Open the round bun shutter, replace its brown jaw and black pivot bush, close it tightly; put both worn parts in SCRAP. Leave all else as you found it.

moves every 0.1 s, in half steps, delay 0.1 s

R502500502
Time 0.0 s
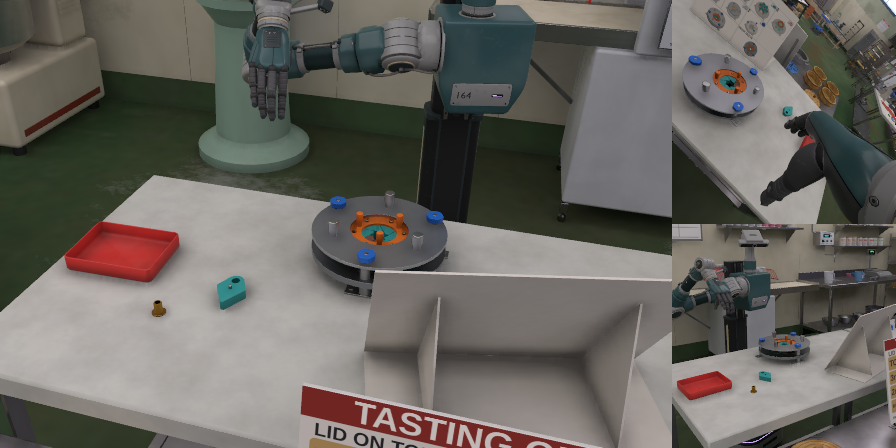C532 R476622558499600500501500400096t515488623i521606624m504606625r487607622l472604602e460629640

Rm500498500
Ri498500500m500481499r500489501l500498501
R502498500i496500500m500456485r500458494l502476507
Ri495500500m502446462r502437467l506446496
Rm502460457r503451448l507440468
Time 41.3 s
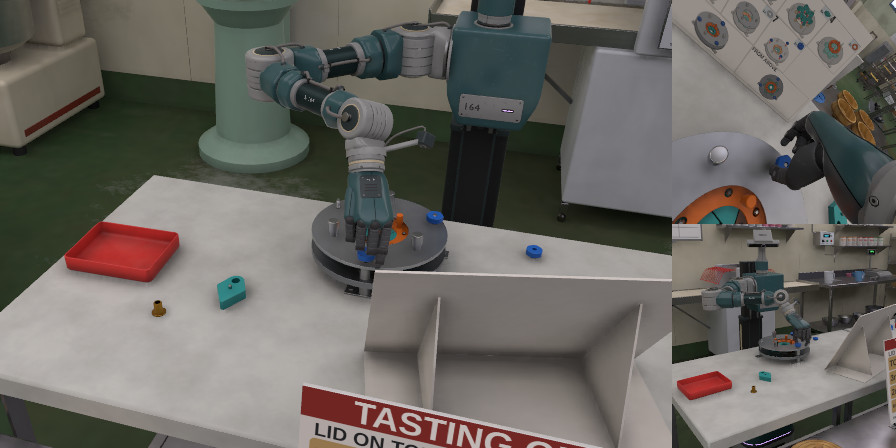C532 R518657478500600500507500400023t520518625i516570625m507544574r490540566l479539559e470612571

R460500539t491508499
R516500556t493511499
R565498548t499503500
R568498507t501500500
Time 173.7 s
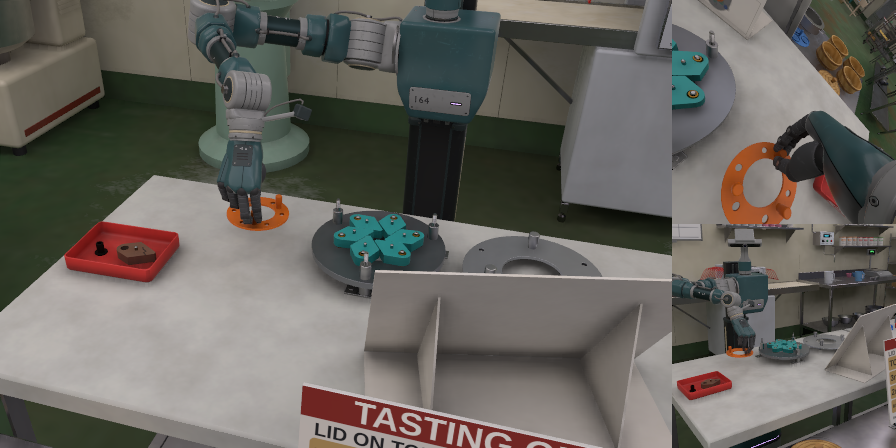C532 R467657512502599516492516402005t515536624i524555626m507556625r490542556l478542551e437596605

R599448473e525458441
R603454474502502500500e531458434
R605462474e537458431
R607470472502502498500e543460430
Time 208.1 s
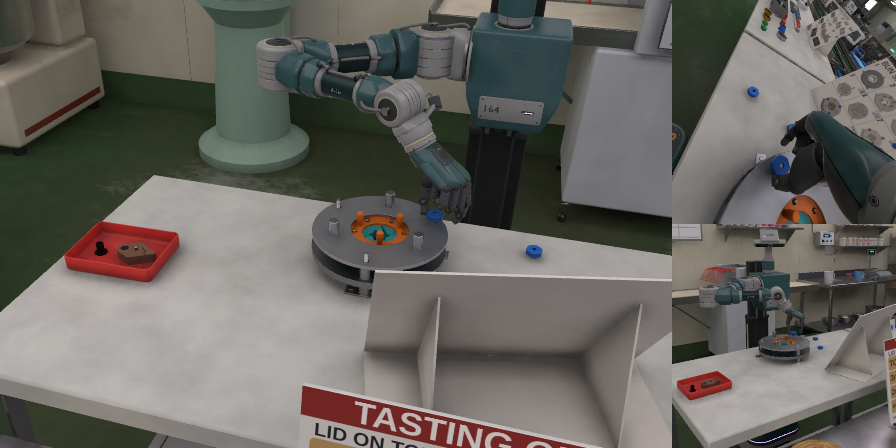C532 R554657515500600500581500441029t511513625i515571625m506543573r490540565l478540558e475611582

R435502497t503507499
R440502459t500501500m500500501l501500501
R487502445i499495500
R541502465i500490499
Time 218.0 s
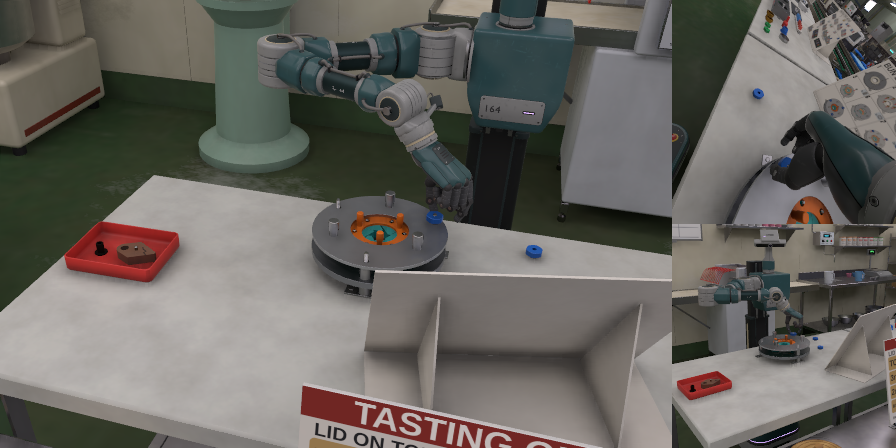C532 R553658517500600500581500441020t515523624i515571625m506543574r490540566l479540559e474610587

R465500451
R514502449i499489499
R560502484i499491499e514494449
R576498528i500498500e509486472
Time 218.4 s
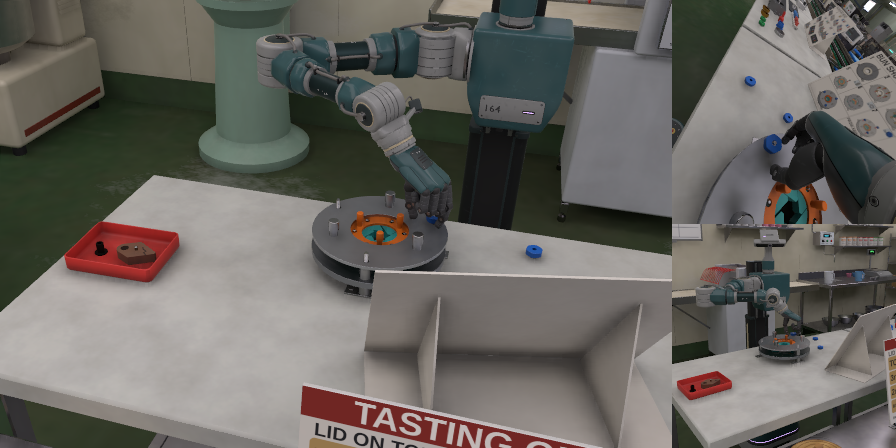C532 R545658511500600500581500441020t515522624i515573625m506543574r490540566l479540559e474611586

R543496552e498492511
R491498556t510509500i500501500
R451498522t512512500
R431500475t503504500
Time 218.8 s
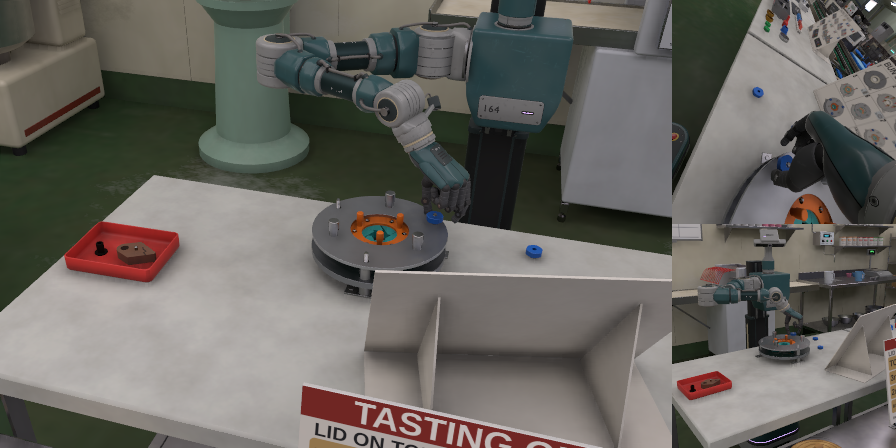C532 R552658517500600500581500441022t513520624i515571625m506543574r490540566l479540559e474610586

R463502447t499500500
R511502445i499490499
R543502480i500492499
R534498519i500498500
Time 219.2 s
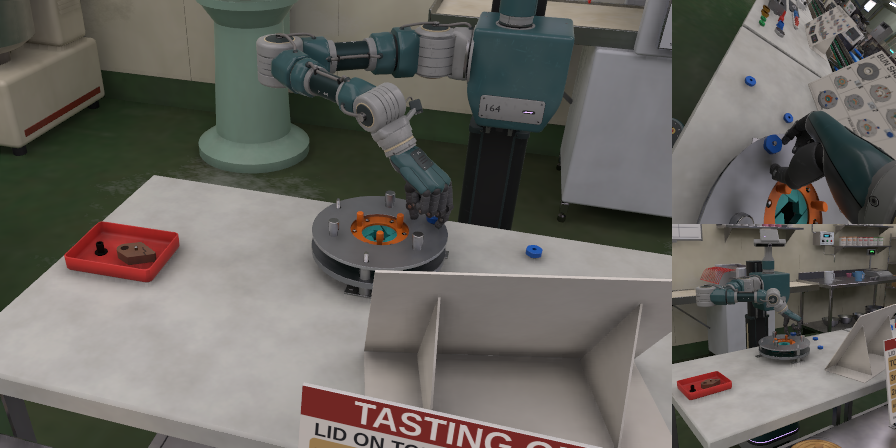C532 R546659510500600501581500441020t515523624i515572625m506543574r490540566l479540559e475611586

R510496535
R502496526t503501500i500501500
Rt502501500
hold
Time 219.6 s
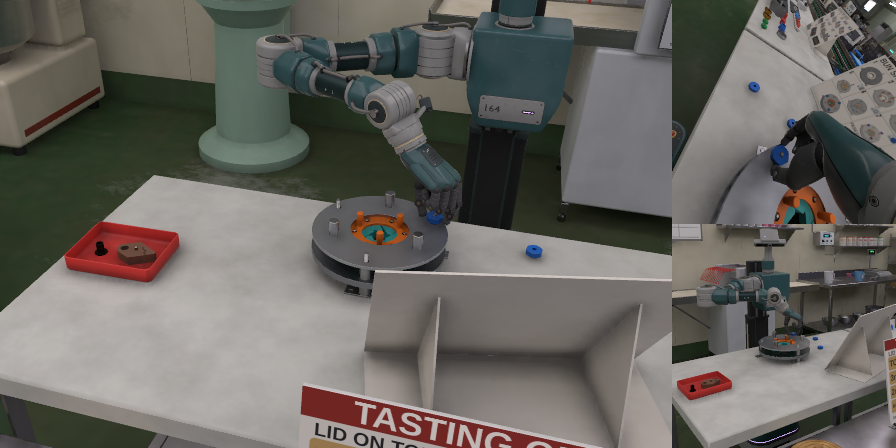C532 R549658514500600500581500441020t514522624i515571625m506543574r490540566l479540559e474611586

hold
R502500502
R502500502500504500500t500499500i500502500
R500500502500528500500e496492513
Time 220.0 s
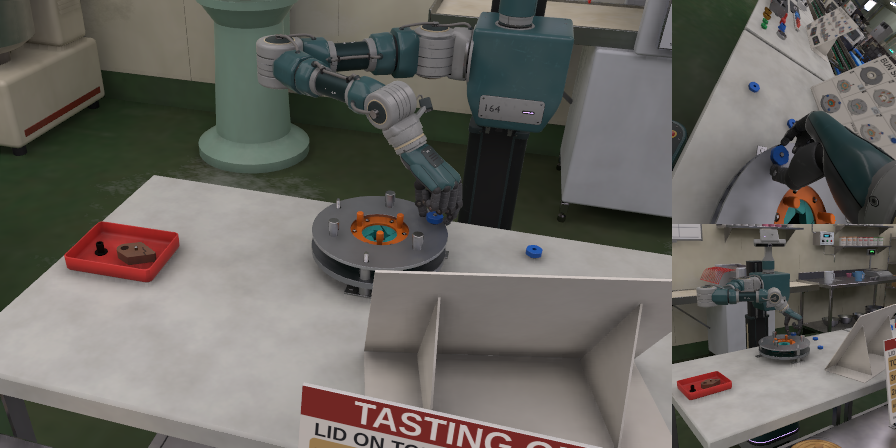C532 R549658514500600500581500441020t515522624i515571625m506543574r490540566l479540559e474611586

R500500502500550500500
R503498504500540500500
hold
hold
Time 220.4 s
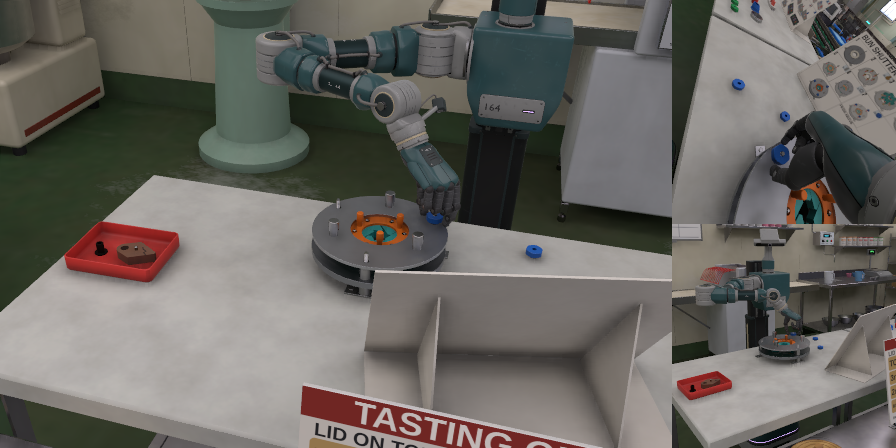C532 R549659514500600500564500423022t515521624i515573625m506543574r490540566l479540559e474609588

hold
hold
hold
Rt500505500i500496500
hold
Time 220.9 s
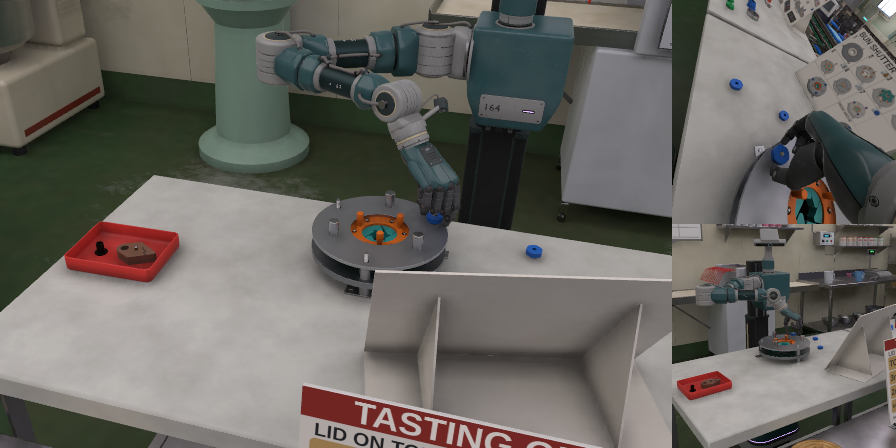C532 R549658514500600500563500423022t515521624i515573625m506543574r490540566l479540559e474609588

Rt500505500i500496500
Rt500499500i500496500
Rt500499500
Rt501513497i501489497m500500499r500500499
R502500502t502524493i503479493m500500497r500500497l500500497
Rt501520494i502483494
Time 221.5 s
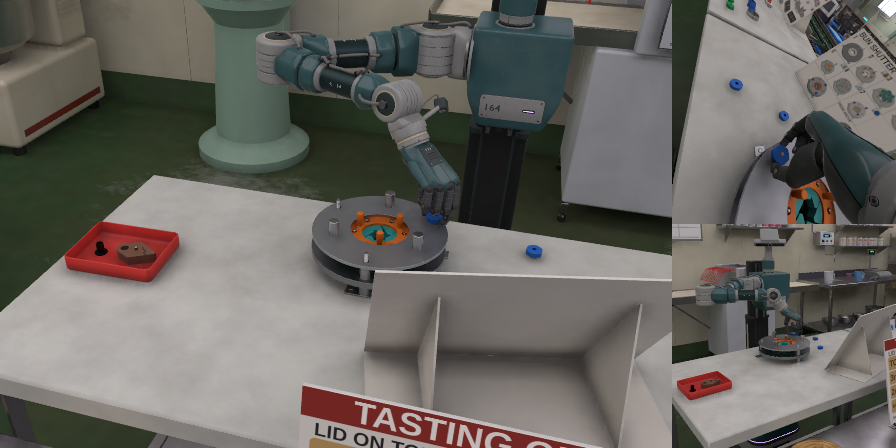C532 R549658514500600500563500423016t515525624i516568625m506543574r490540565l479540559e474609588

R502500502500516500500t501521494i502482494m500500497r500500497
R502500502500546502500i502481494m500500497r500500497l501501498
R502500502500570502500t502521494m500500497l501501498
R502500500500578500500t504522493i502478493m500500497r500500497l501501498e506494475
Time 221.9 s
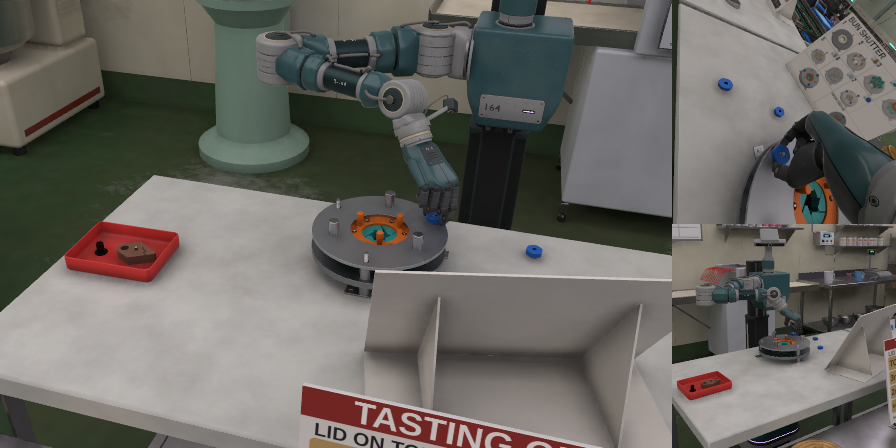C532 R549659514500600501546501411013t513527624i516568625m506543569r490540561l479540555e474609587

R502500500500562500500t507519495i502482495m500500497r500501497l500500498
R502498500500532500500t509520494i502481494m500500497l500500498
Rt510524492i503478492m500500497r500501498l500500498
Rt511528490i503475491r500501498l500501498
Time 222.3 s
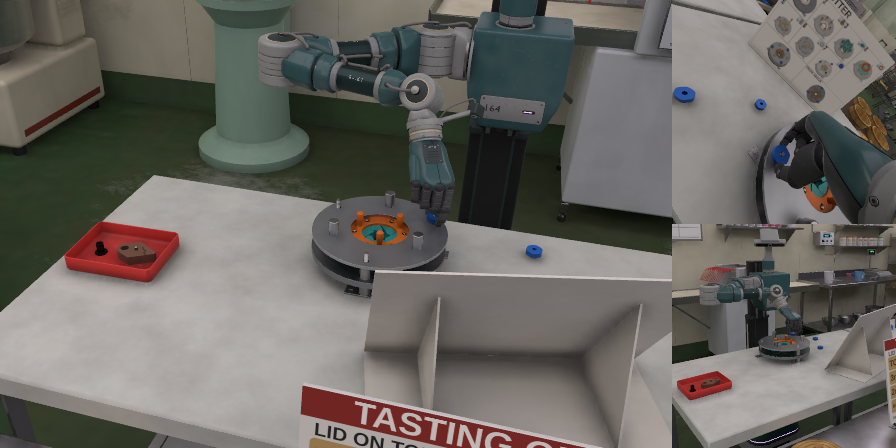C532 R549659514501600500513500401013t510527624i516566625m506543566r490541558l479541553e475609582

Rt512531488i504472489m500501498
Rt506516496i501485496m500501500
R502498502t500499500i501500500m500500501r500499501l500499501
Rt500499500i501501500
R502498502t500498500i500501500r500500501
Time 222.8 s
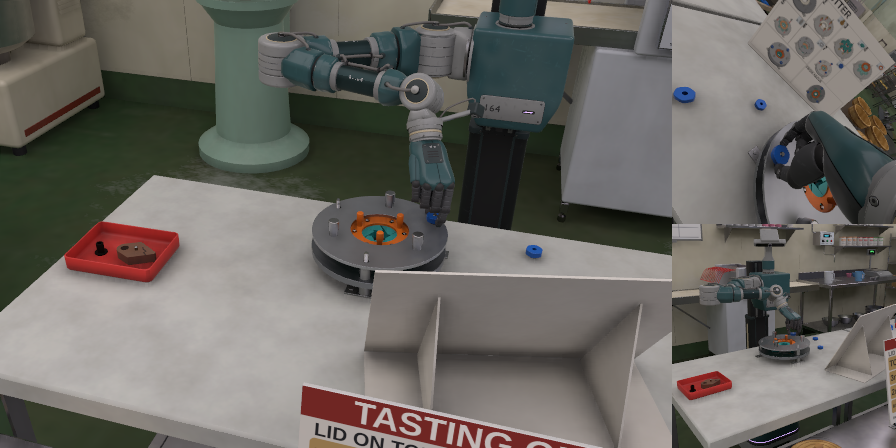C532 R549659514500600500513500401015t509526624i516568625m506544565r490541557l478541552e475609582

R502492502t501498500i500502500
R504480501t501498500i500502500
R506468499t502492500i499508500m500499504r500500502l501499502
R507460495500496500500t504493500i499506500m500500506l501499504
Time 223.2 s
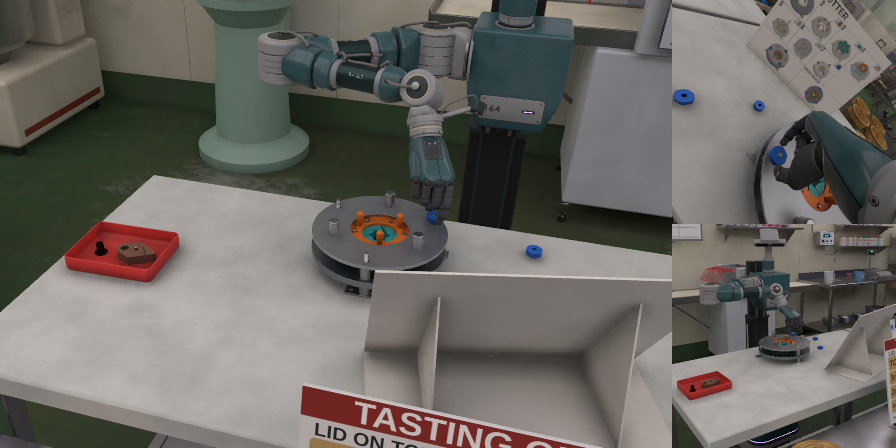C532 R549657514500600500513500401018t510524624i516570625m506544565r490541558l478541552e475608582

R521460478500488500500m500500506r500500504l500499503
R539470455500482502500t503499500m500500505r500500504
R558488433500478502500l500500502e534488423
R568510422500474500500m500500502r500500502e543498416
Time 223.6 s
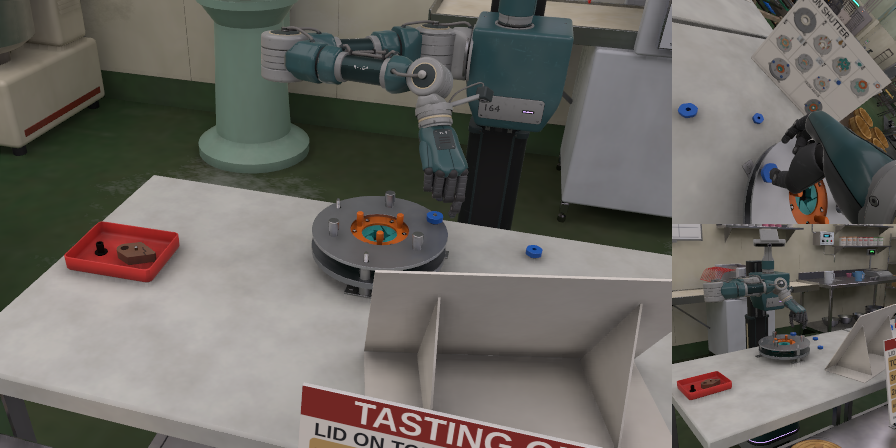C532 R554649507500600501522501402027t514517624i516576625m506543573r490541562l478539556e478605576

R566532422498472498500r500500502e540514426
R561550429498474498500l500500502
R549560443498476500500r500500502
R536562459498480500500
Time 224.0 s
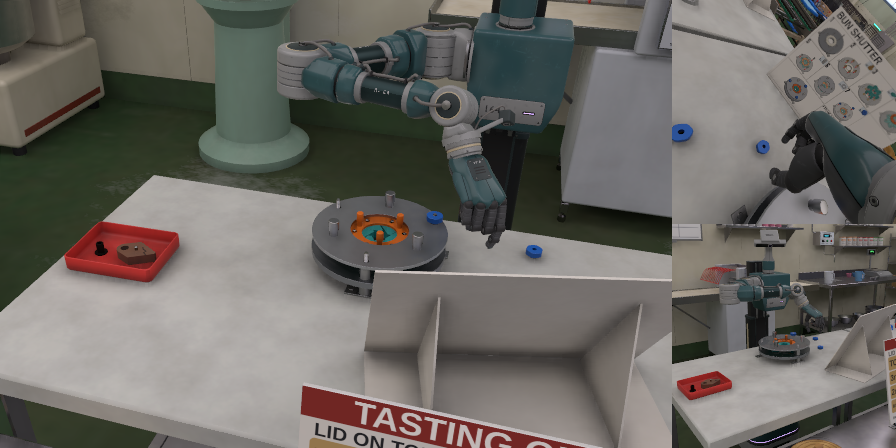C532 R567656491500600501540501408027t514518624i516576625m506543574r490541565l478539558e487606560

R522560476498484500500l501500501
R512554490498490498500
R506538497498494498500
R504518501500498500500
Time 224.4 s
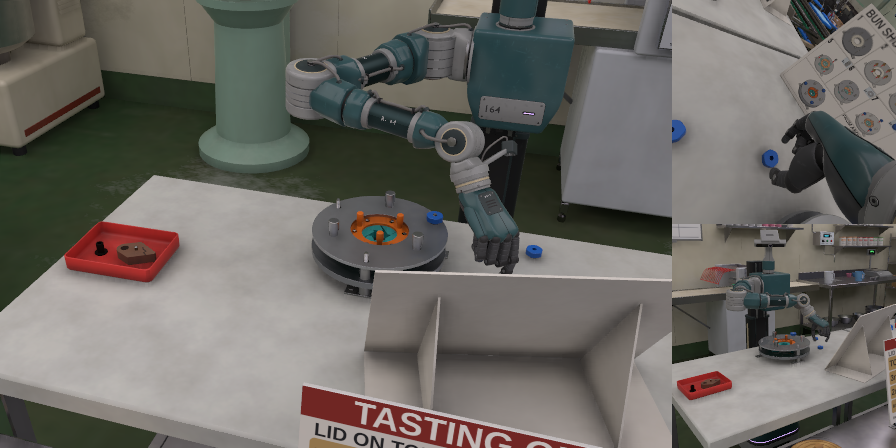C532 R571668486500600500549500413027t514518624i516576625m506543574r490541566l479539559e491613554

R502504502
hold
hold
R500508502498492500500
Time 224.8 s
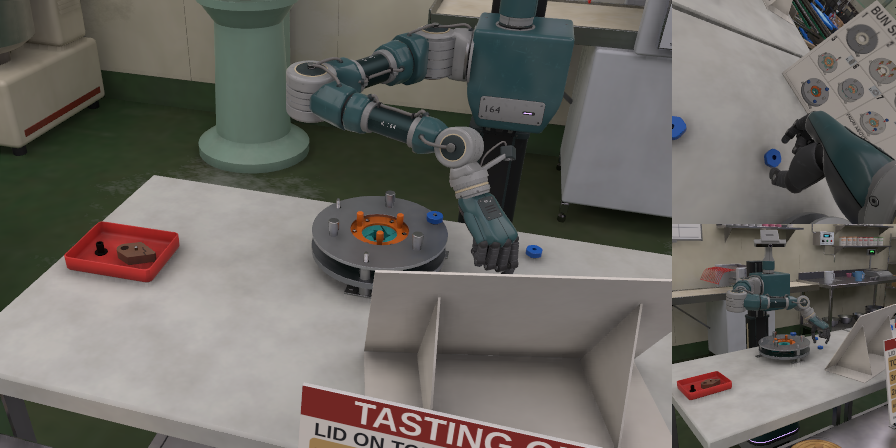C532 R571669486500600501550500413027t514518624i516576625m506543574r490541566l479539559e491615554

R500518502498484500500
R498526502500486500500
R500526502e498506502
R502522502
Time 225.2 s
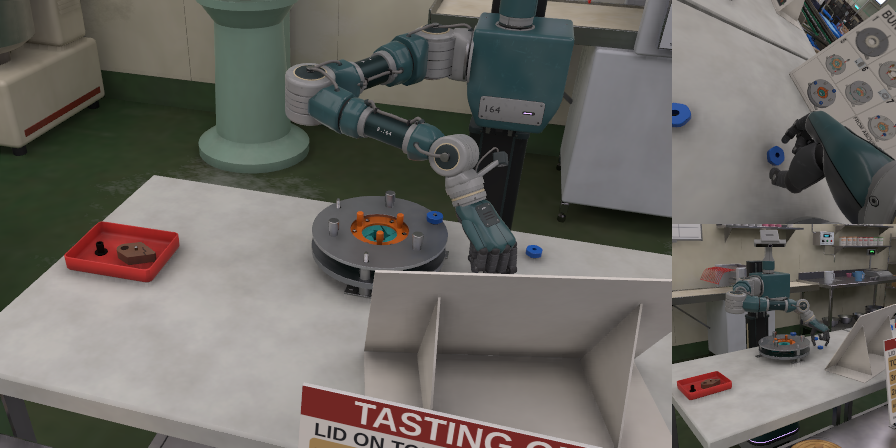C532 R570672486500600500556500417027t514518624i516576625m506543574r490541566l479539559e491616554

R504516501
hold
hold
hold
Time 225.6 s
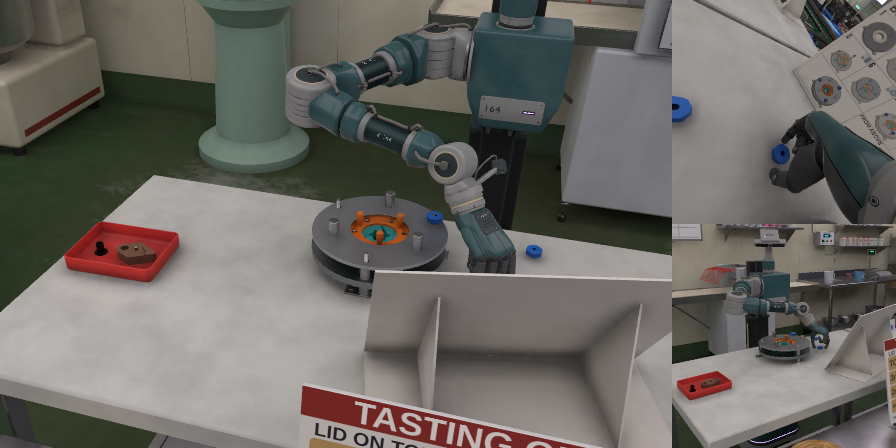C532 R571676486500600500557500418027t514518624i516576625m506543574r490541566l479539559e491617554

hold
hold
R502500500
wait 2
R504498501
hold
Rt501502500i500498500
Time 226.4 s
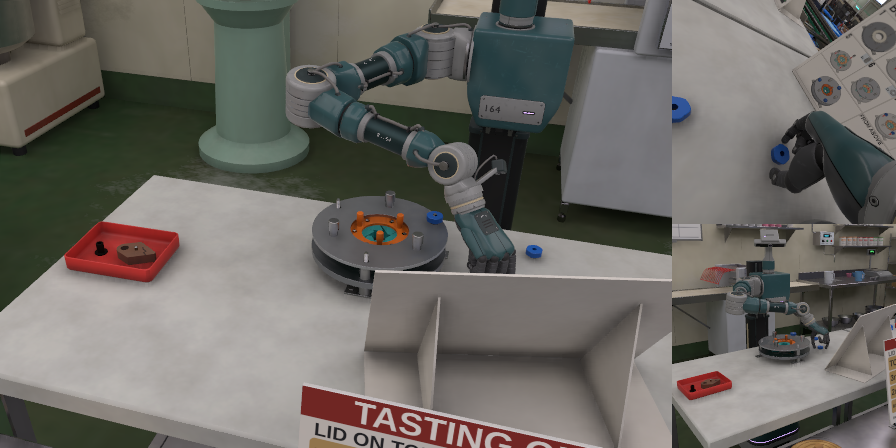C532 R570676486500600500557500418027t514518624i516576625m506543574r490541566l479539559e491617554

Rt501505500i500496500
hold
Ri499496500
Rt500503500i500496500
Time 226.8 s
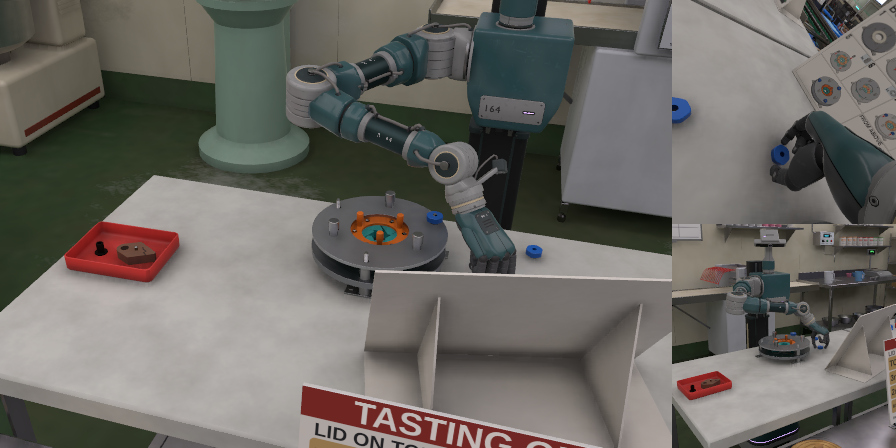C532 R571676486500600500557500418021t515522624i516572625m506543574r490541566l479539559e491617554

Ri500496500
Rt500503500i500496500
Rt500503500i500496500
Rt500499500i500499500
Rt500506499i501493498m500500499r500500499l500500499
Rt501514497i502486496m500500497r500500497l500500497
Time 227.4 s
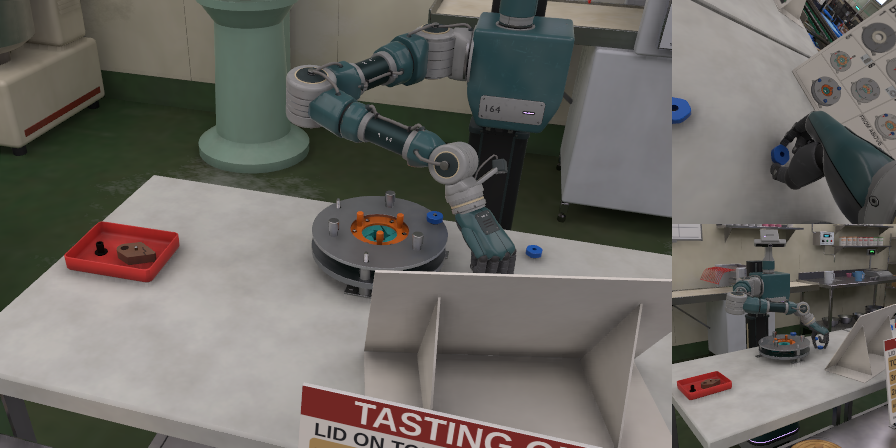C532 R571676486500600500557500418017t515524624i515569626m506543574r490541566l479539559e491617554

Rt501518495i502483495
Rm500500497r499500497l501500497
R502492502t501515496i501486496m500500497r499500497
R502484502t501508498i501491498m500500497r500500497l501501498
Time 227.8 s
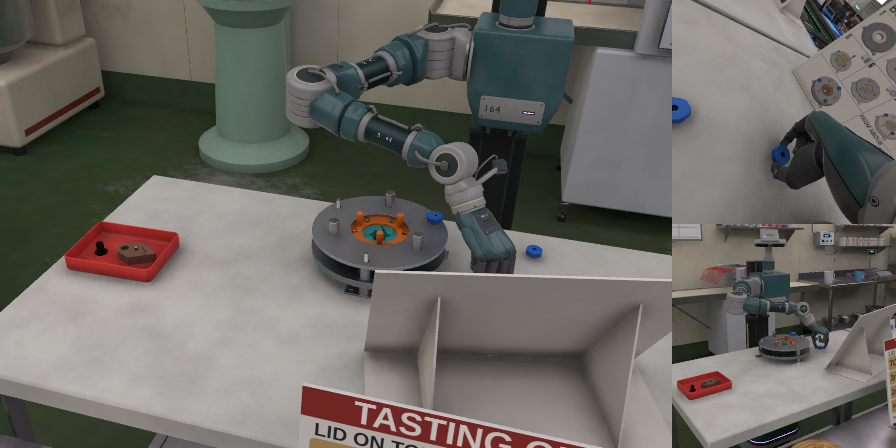C532 R571676486500600500557500418014t515526624i515567625m507543571r490540563l479539556e491617554

R502472502500496500500t501506499i501493499m500500497r500500497l500500498
R500462500500492500500m500500497l500500498
R498446500500486500500t500507499m500500497r500501497l500500498
R490432500500480500500m500500497l500501498
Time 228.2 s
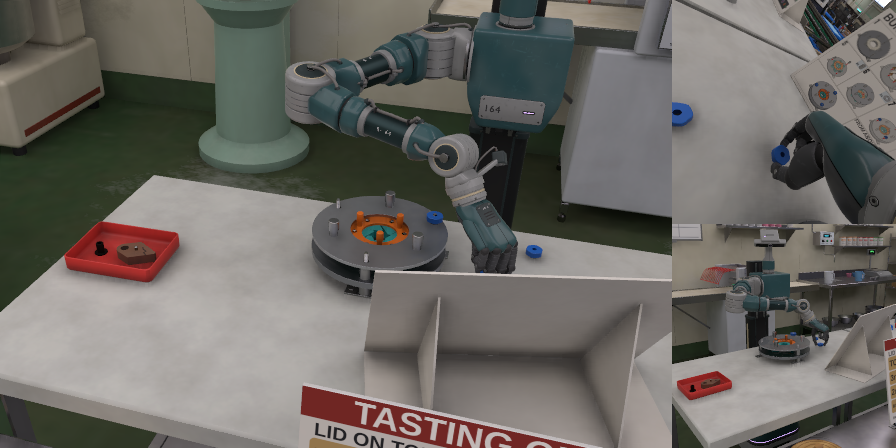C532 R571671486500600500559500419015t515525624i515567625m507543567r490540559l479540554e491615554

R467420497500474500500
R442420494500470500500m500501498r500501499l500501499
R422428493500468500500t500509498i501492498l500501499
R410440493500466502500t501511498i502490498m500501499r499501499
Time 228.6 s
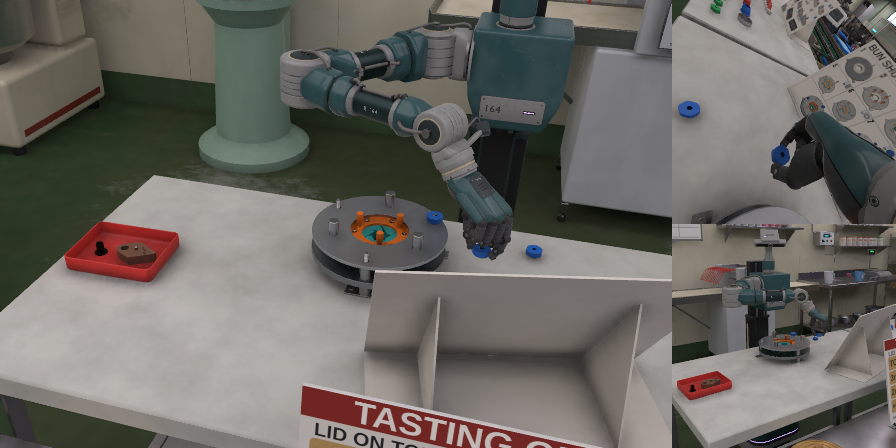C532 R564656485500600500572500431016t515525624i515567625m507544563r490541557l478541552e488609558

R403454492500466502500t501513497i502488497m500501500r499501499e484496525
R399464491500466500500t501514497i502486496e489496518
R397472489500466500500t501512497i501488496
R395480491500466502500t501507499i501493498
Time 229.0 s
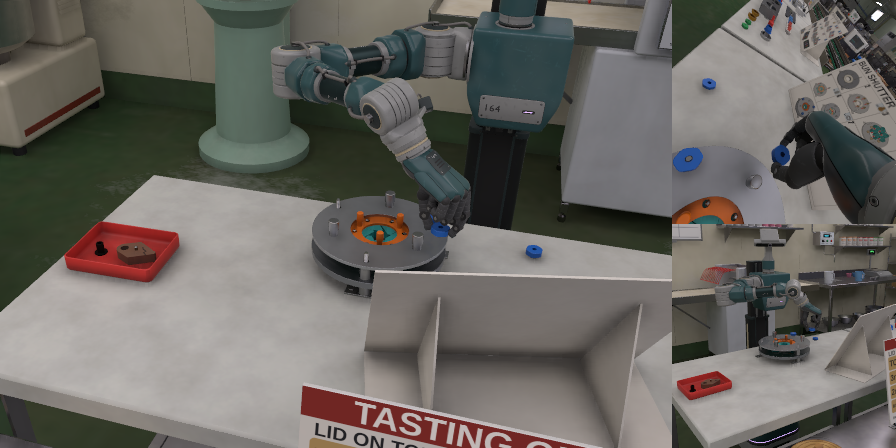C532 R544646484500600500587500450015t515525624i516567625m507545563r490542556l478542551e484608564

R399492493500466502500t501509498i501492498
R410506493500470502500t501511497i502489497
R430520494500476502500t501513497i501487497
R453528498500482502500t501515496i502485496
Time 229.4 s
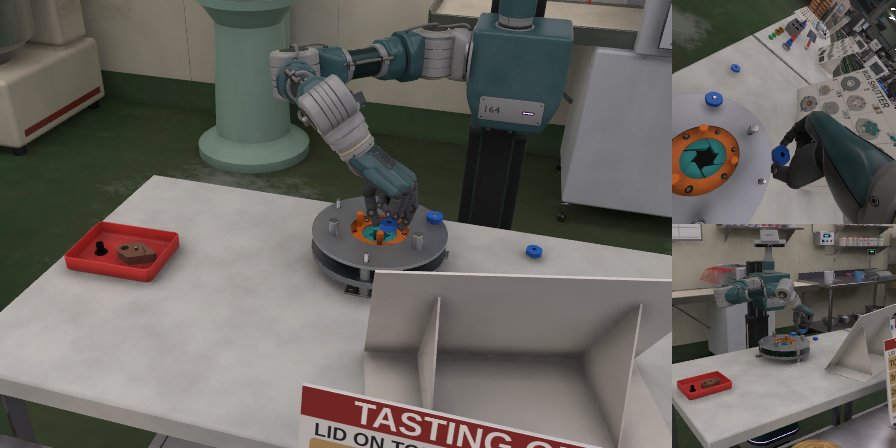C532 R522643482501600500596499471016t515525624i516567625m507545563r490543556l478542551e484610564

R476532500500488502500t501516496i502484496e505506491
R492530499t501511497i502489497
R500518500500498502500t501507499i501493499
hold
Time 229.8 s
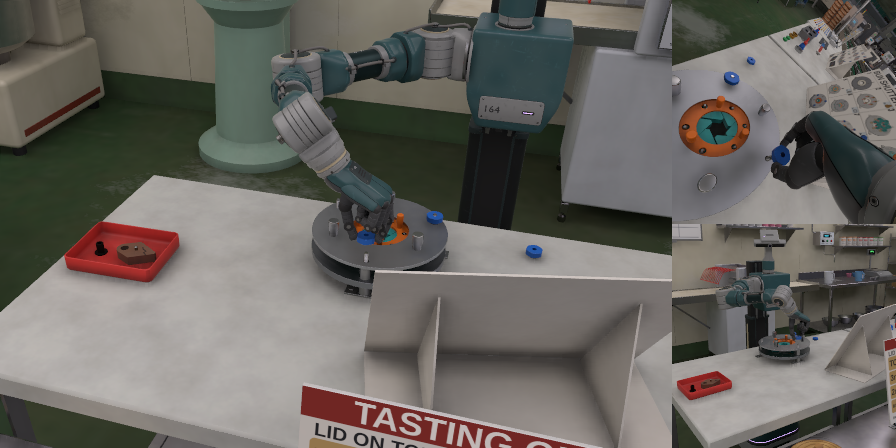C532 R515650481500600500598500480015t515526624i515567625m507545563r490543556l478542551e485611562

R502500502
hold
hold
R507504503498500500500
R509510505498500498500
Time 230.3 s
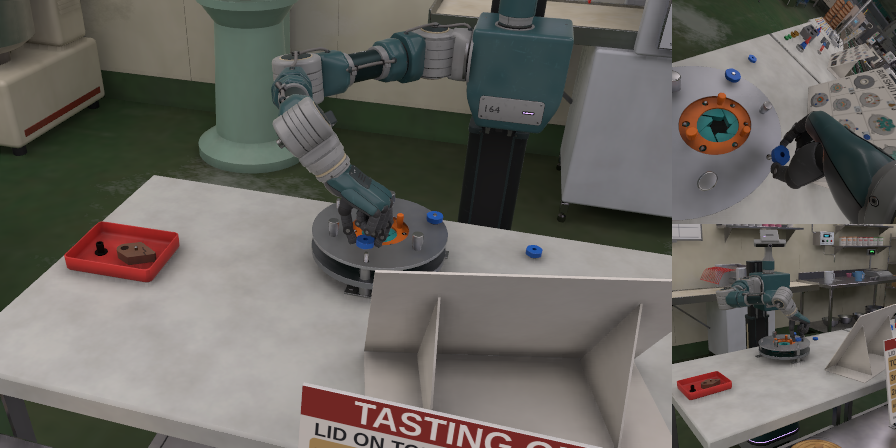C532 R515651481500600500598500481016t515525624i516567626m507545563r490543556l478542551e485612562

R507514505498500498500
R503512504
R502508502
R502508502
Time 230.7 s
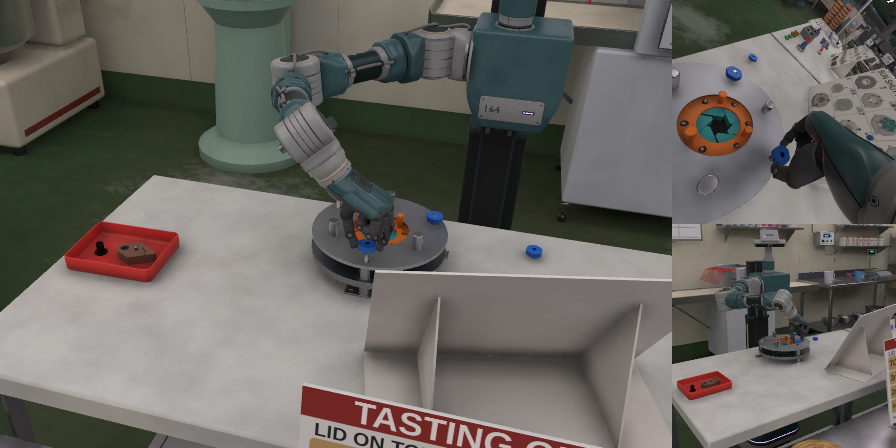C532 R516653482501600499598499481016t515525624i516567626m507545563r490543556l478542551e484613563

R504508501
R502508502
R502504502
hold
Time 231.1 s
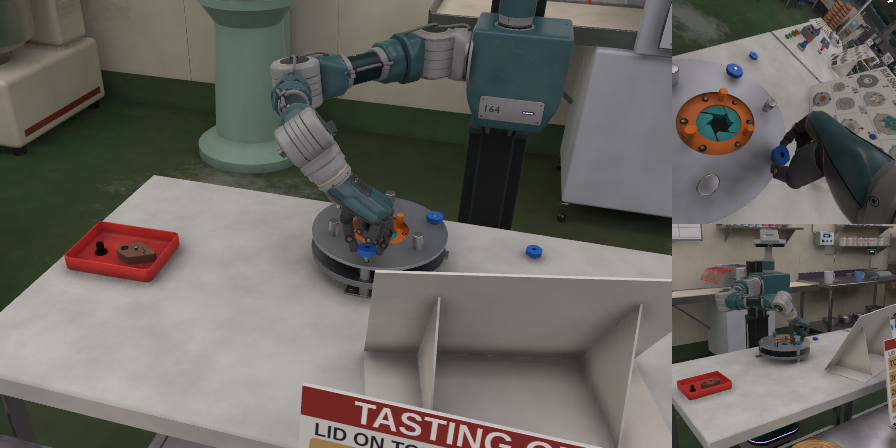C532 R516655482501600499598499481016t515525624i516567626m507545563r490543556l478542551e484614563

hold
R502502502
R502506502500500498500
R502508502
R504506501500506500500
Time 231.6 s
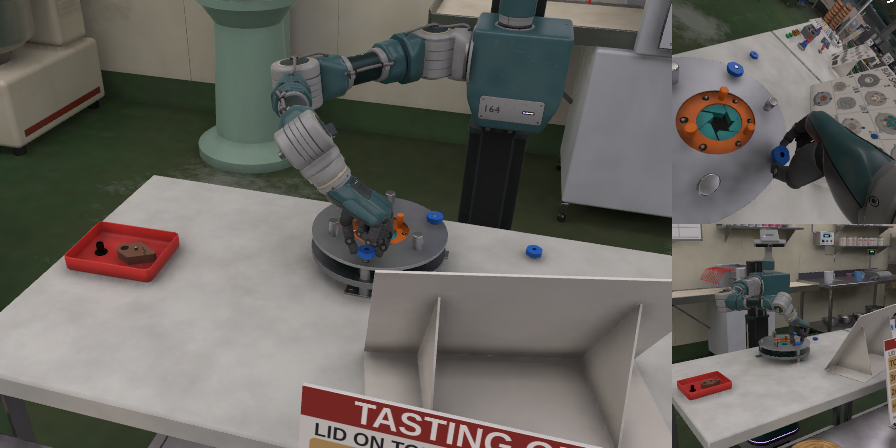C532 R516656482501600499598499481016t515525624i516567626m507545563r490543556l478542551e484615563

R504504501500536500500
R504502501500570500500
R504502501498588500500t501511498i500492498e465486567
R504502501498590500500t502513497i501490497
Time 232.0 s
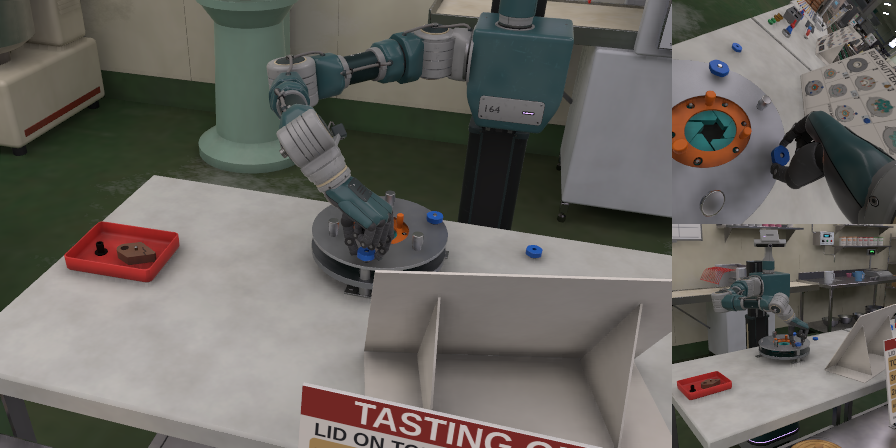C532 R516657482501600499591499457016t515524624i516566626m507545563r490543556l478542551e481615569

R504500499500590500500t502514496i501488496
R504500499500588500500t503517495i502486495
R504500499498586500500t503518495i502484495
R504500499498584498500
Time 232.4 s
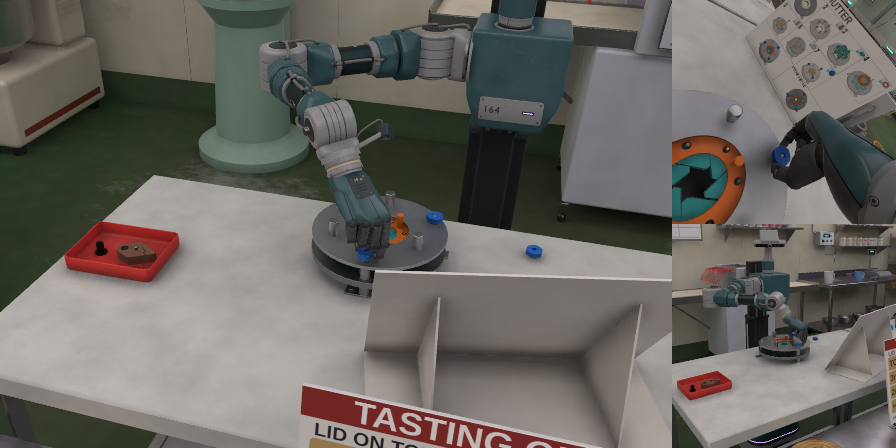C532 R516658481499600499547499412015t515525624i515566625m507545563r490543556l478542551e477611579

R504498499498560498500
R504498499500528500500
hold
hold
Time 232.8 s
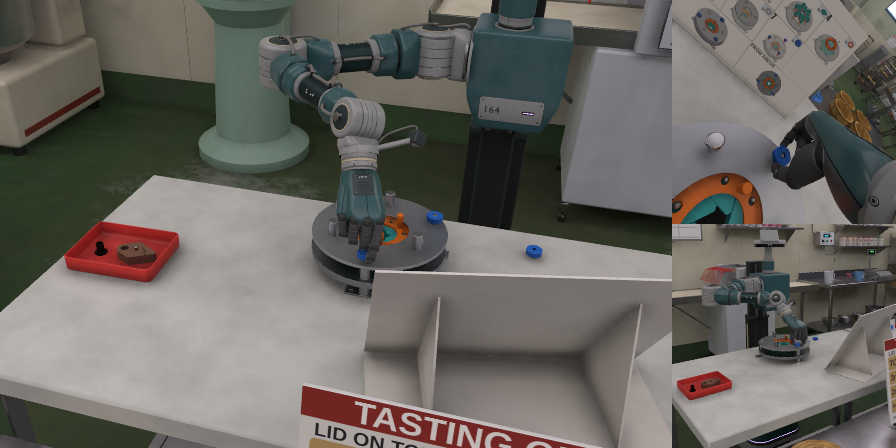C532 R516658481499600498507498400015t514525624i515566625m507545563r490543556l478542551e477609579

R515498518502500500500t503515496i502487496
R519496529504498497500t501506499i501494499
R487496531t500497501i500499500
R446498517t499491502i500498500e491496530
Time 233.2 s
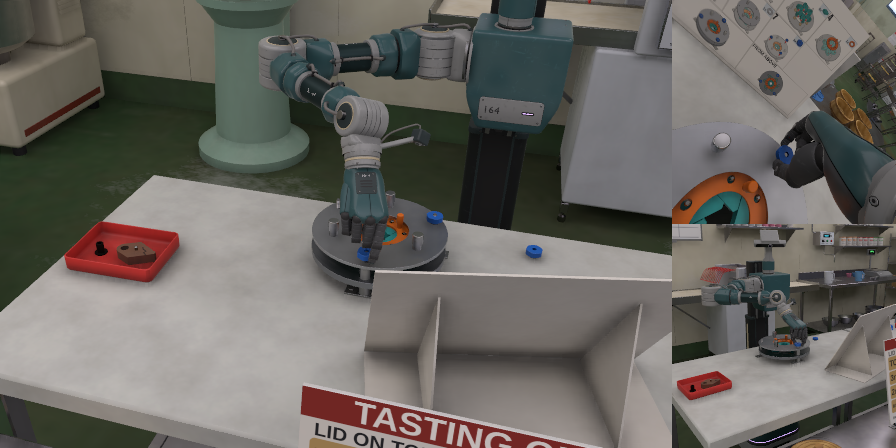C532 R518657483500600499507499400009t516533622i515569625m507545563r490543556l478542551e476609580

R450500482t499492501i499497499
R490502453i500491498
R549500453m500500501
R576498479i500501500m500499505r500498503l500499501
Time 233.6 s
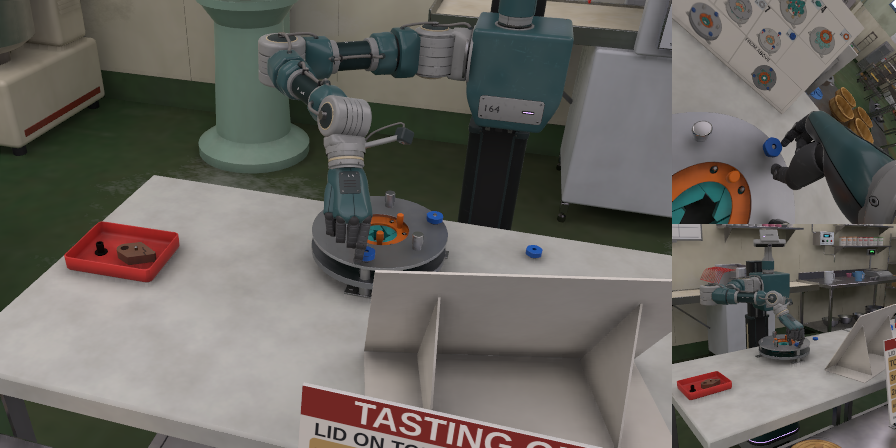C532 R512657481501600500508500400018t514523624i515569625m507545563r490543556l478542551e476609580

R555498525t505504500m500499505r501497503l501497503
R509498555t510512500m500499505
R452500551t504506500i500501500m500500502r500500502l501499502
R429498522t501501500m500500502r500501505l500501504
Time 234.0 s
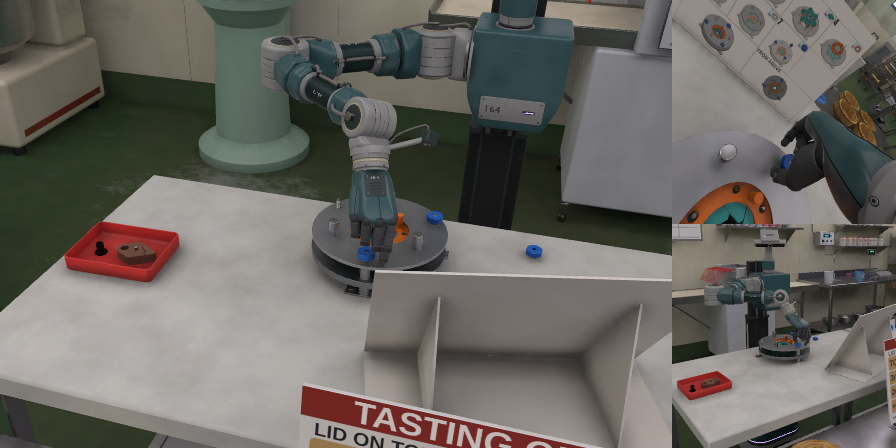C532 R521657482500600500508500400020t514522624i515570625m507544568r490540559l479539553e477609578

R450502478t499499500m500500504e503496493
R496502450i500489499
R553498453i500496500r500500502l500500502
R576500481i500499500m500500501
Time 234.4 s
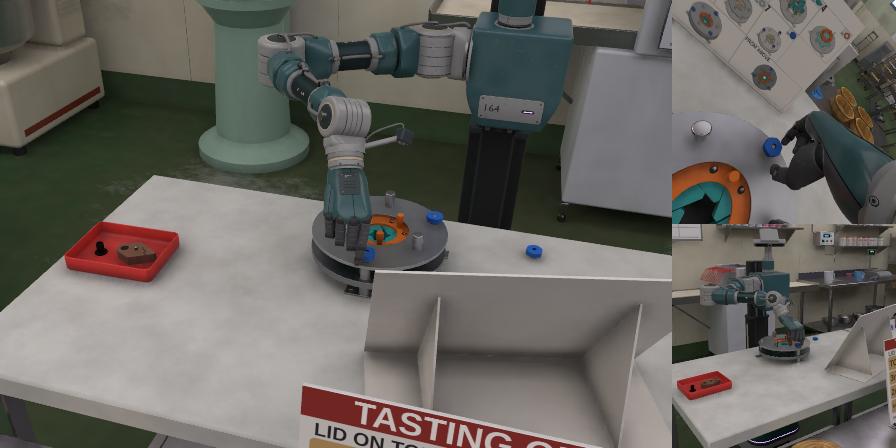C532 R512657480501600500508500400020t515523624i515571625m507544572r490541564l478540557e476608579

R553498526t506506500i500501500
R507498554t508513500
R452500551t503505500m499500501r500500501l501500501
R429500522t500501500
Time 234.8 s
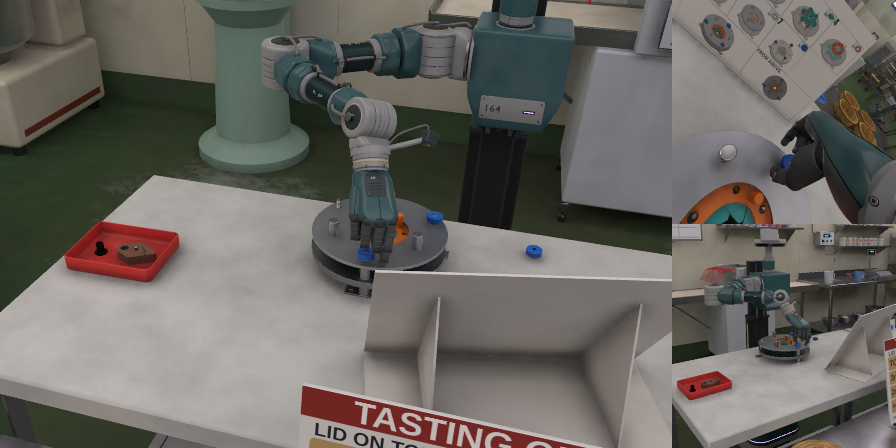C532 R521657482500600500508500400020t515522624i515571625m507544573r490541565l478539559e477609578

R452502478t499499500m500500501e502496498
R496502450i499489499
R552496451i500495500
R576496479i500499500
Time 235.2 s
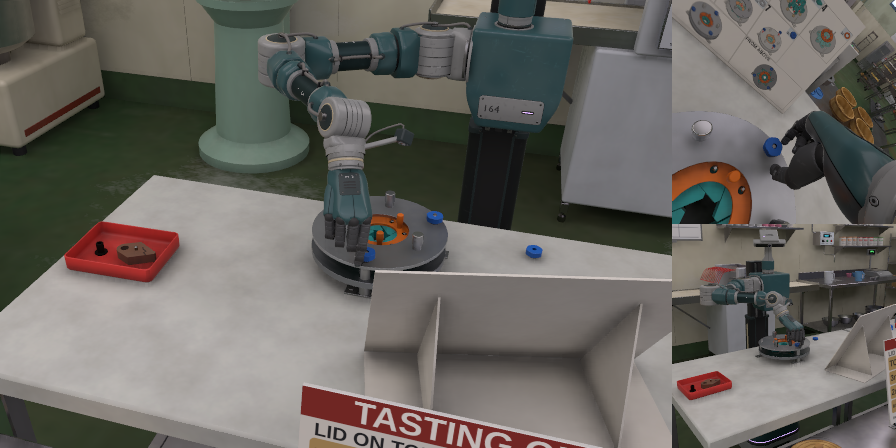C532 R511658482500600500508500400020t515523624i515573625m506543574r490541566l479539559e476608579

R553496526
R507498554t508513499
R452500551t503505499
R429500522t500501500
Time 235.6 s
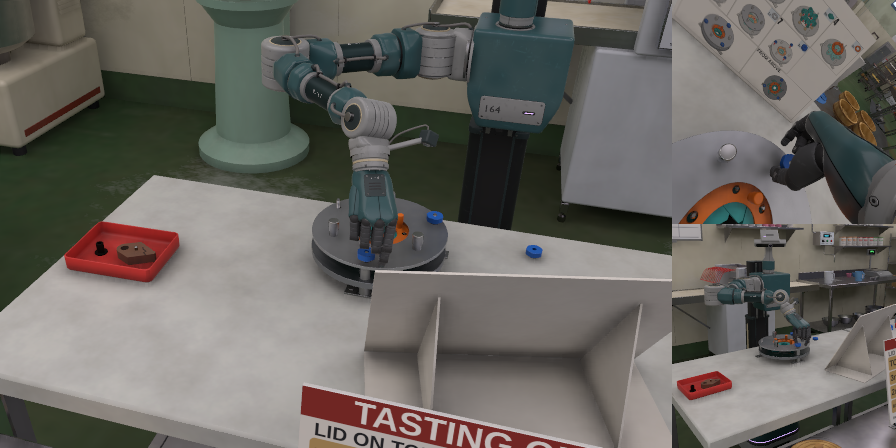C532 R520657482500600500508500400020t515522624i515571625m506543574r490541566l479539559e477609578

R452502478e503496493
R498502450i499489499
R553498453t500499500i500496500
R576498481i500499500
